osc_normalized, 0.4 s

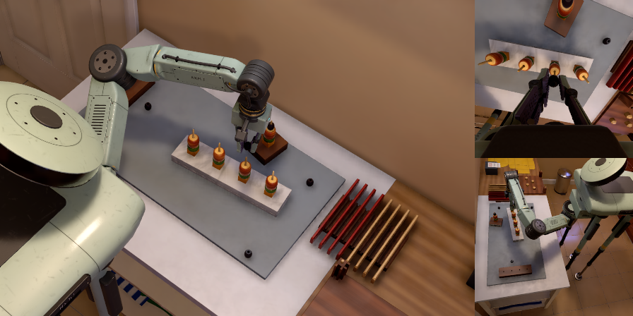R 623 -140 190, 0 0 -100, 28 -96 0, 18. Base. Camera -278 -679 1649, 48 30 -82, 60 -80 6

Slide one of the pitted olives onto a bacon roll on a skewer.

[-0.052, -0.033, -0.144, 0.000, 0.000, 0.000, 0.74, 0.000, 0.000, 0.000]
